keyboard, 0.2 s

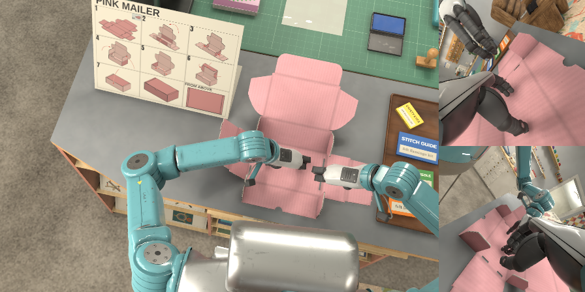R 299 1184 387, -7 96 27, -97 -13 22, 30, tips 15 24 124, 21 69 125, 4 69 125. L 200 1265 456, 3 98 22, -100 2 4, 72, tips 13 -2 124, 21 -89 125, 4 -89 125. Base. Camera 1283, 1 93 38, 100 -1 0

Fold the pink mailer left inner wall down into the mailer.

R> a8 f5 s39 i1 L> x4
